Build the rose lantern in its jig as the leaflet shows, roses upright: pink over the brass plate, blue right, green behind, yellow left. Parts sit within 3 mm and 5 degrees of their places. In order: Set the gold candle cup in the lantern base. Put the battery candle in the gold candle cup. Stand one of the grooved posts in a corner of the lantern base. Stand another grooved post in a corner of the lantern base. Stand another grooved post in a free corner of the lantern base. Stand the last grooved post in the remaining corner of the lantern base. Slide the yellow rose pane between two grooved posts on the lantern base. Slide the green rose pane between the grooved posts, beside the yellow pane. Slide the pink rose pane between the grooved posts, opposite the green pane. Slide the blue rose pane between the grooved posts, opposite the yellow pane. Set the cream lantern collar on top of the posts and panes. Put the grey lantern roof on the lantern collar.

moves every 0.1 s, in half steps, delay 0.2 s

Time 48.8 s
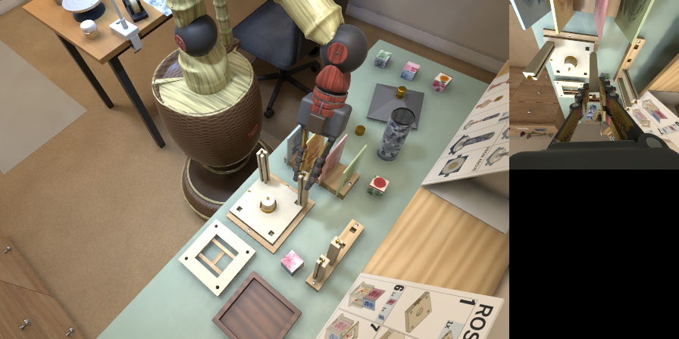C559 R516666343475588459585500447019e467564441

R494506506500508500500
hold
hold
hold
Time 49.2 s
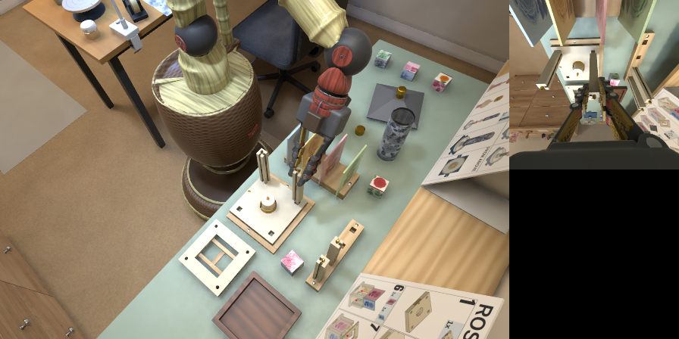C559 R514668346469588463577501436019e468565440

hold
hold
R498498501
hold
R497498499
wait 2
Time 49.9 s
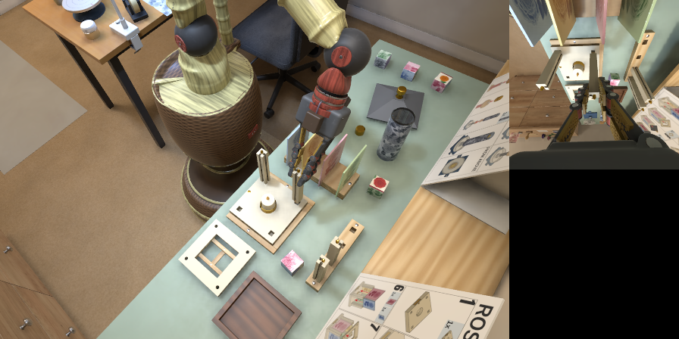C559 R514668346469588463577500436019e468565440

hold
R499498503
R500502504
R500506504
R499508503
R498508501
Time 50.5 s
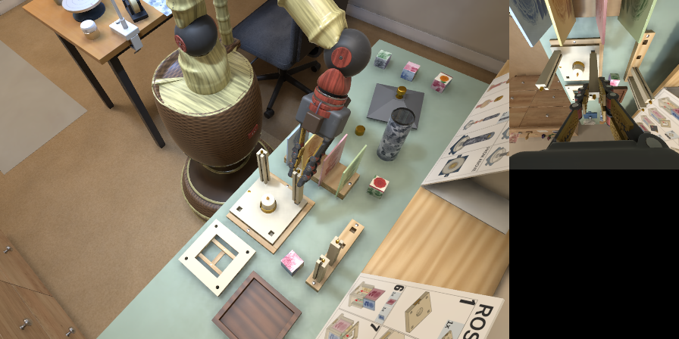C559 R514669346469588463577500436019e469565440

R498508501
R496508502
R498508501
R498508501
